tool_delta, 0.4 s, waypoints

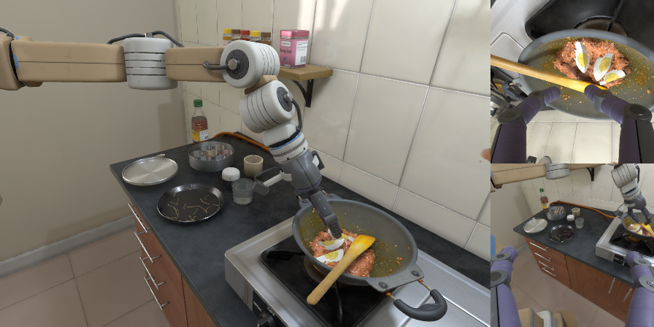R -253 128 163, 29 34 89, 93 13 -35, 126, tips 0 -74 146, 0 74 147. L 155 334 406, 51 85 -17, -6 23 97, 28, tips 0 23 146, 0 -22 147. Camera 557, 0 47 88, 100 -1 0

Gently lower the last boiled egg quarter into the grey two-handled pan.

R500500500500500500500 L498504422509503497500t500500500i500500500
